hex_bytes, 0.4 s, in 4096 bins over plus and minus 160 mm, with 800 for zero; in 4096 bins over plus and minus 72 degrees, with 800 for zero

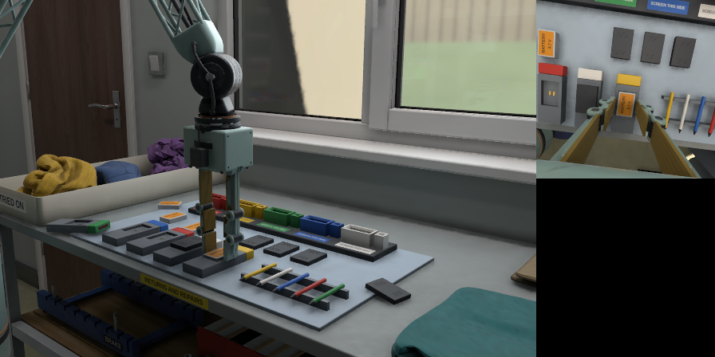R -99 386 1110, 0 100 0, 76 0 -65, 50. Base. Camera 439, 0 22 98, 100 0 0

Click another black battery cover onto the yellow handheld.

80E83C7628007FE7E3B7B800800800
